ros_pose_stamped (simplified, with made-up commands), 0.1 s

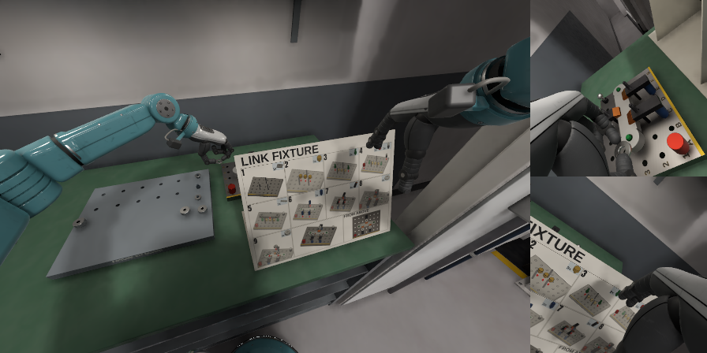R 405 -208 297, 0 0 -100, 100 0 0, 96, tips 15 -12 123, 21 106 124, 4 106 125. L 605 167 124, -1 0 -100, -53 85 0, 7, tips 18 -30 107, 18 -62 108, 6 -43 65. Base. Camera 155 2 496, 72 2 -69, 3 -100 0
right_pose: {position: {x: 0.4054, y: -0.2082, z: 0.2974}, orientation: {x: 0.707, y: 0.707, z: 0.000, w: 0.000}}
right_gripper: {position: 0.0960}
right_thumb: {thumb_x: 0.0150, thumb_y: -0.0120, thumb_z: 0.1231}
right_index: {index_x: 0.0212, index_y: 0.1056, index_z: 0.1243}
right_middle: {middle_x: 0.0040, middle_y: 0.1063, middle_z: 0.1253}
left_pose: {position: {x: 0.6053, y: 0.1669, z: 0.1243}, orientation: {x: 0.275, y: -0.961, z: 0.001, w: 0.004}}
left_gripper: {position: 0.0073}
left_thumb: {thumb_x: 0.0176, thumb_y: -0.0304, thumb_z: 0.1066}
left_index: {index_x: 0.0178, index_y: -0.0619, index_z: 0.1082}
left_middle: {middle_x: 0.0062, middle_y: -0.0434, middle_z: 0.0651}
base: {forward: 0.0000, left: 0.0000, turn_left: 0.000}

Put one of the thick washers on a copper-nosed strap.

left_pose: {position: {x: 0.6169, y: 0.1167, z: 0.1258}, orientation: {x: 0.275, y: -0.961, z: 0.002, w: 0.002}}
left_gripper: {position: 0.0038}
left_thumb: {thumb_x: 0.0174, thumb_y: -0.0312, thumb_z: 0.1050}
left_index: {index_x: 0.0182, index_y: -0.0580, index_z: 0.1064}
left_middle: {middle_x: 0.0062, middle_y: -0.0444, middle_z: 0.0645}
